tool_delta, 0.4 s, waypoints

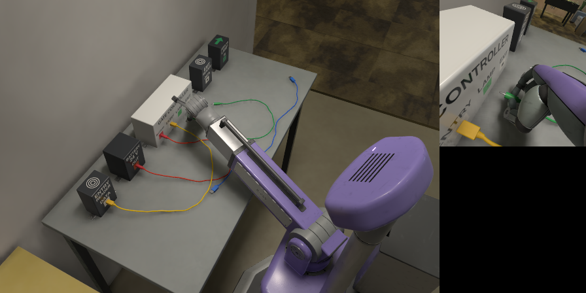R -118 1124 1115, -38 92 10, 45 9 89, 0, tips 18 37 104, 20 57 103, 7 32 70, -8 29 64, -17 31 56. Base. Camera 1156, 0 76 65, 100 0 0

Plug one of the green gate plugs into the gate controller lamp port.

R520501507498494505501t500507495i501494496m500500500r500500500l501500501 B500500500
